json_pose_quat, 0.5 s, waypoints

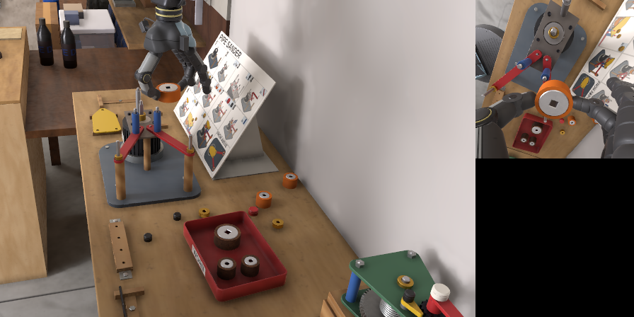R 680 -109 1072, 0 -1 -100, 97 -24 0, 51, tips 0 -40 165, 30 94 176, 0 35 162, -30 95 176. Camera -220 -833 1572, 75 43 -51, 53 -84 7
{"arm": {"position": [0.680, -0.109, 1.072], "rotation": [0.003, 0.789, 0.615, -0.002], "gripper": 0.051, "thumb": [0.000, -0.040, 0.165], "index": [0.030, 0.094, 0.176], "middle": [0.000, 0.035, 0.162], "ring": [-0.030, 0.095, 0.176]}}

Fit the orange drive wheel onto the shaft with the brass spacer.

{"arm": {"position": [0.699, -0.005, 1.052], "rotation": [0.003, 0.815, 0.579, -0.002], "gripper": 0.036, "thumb": [0.000, -0.024, 0.159], "middle": [0.000, 0.015, 0.156]}}
